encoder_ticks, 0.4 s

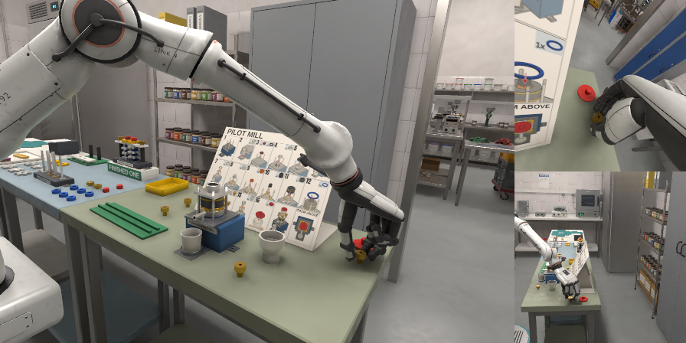R joints 41 42 78 2 27 -20, 666 -484 31, 1 0 -100, 82 -58 1, 30, tips 21 41 176, 34 92 178, 9 92 178, -14 57 94, -30 55 85. Torso joints 514. Base. Camera 3 -631 371, 80 55 -25, 57 -82 5
2517,2525,2934,2075,2354,1821,30,21,41,176,34,92,178,9,92,178,-14,57,94,-30,55,85,514,0,0,2048

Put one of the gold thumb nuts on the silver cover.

2517,2524,2934,2075,2353,1822,16,21,47,176,34,84,178,9,83,178,-14,57,94,-29,55,85,514,0,0,2048
